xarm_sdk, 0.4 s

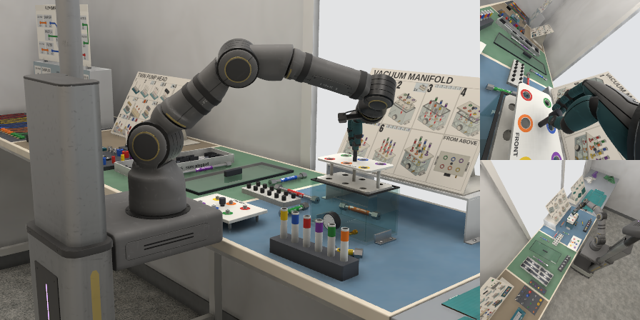R 503 -198 222, 19 23 -95, 52 80 30, 9, tips 12 28 104, 17 49 105, 4 50 105. Base. Camera -687 -1242 553, 61 76 -23, 78 -62 0
arm.set_servo_cartesian([502.7, -198.4, 222.2, 162.7, 1.5, 146.4])
arm.set_gripper_position(93)
arm.move_thumb(12.2, 28.0, 103.9)
arm.move_index(17.1, 49.0, 104.5)
arm.move_middle(3.8, 49.9, 105.5)
base.move(0.0, 0.0, 0.0)

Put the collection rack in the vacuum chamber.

arm.set_servo_cartesian([502.6, -198.8, 207.6, 162.8, 2.0, 146.4])
arm.set_gripper_position(0)
arm.move_thumb(14.1, 44.3, 97.7)
arm.move_index(16.6, 39.9, 100.9)
arm.move_middle(3.6, 43.9, 102.9)
base.move(0.0, 0.1, 0.0)
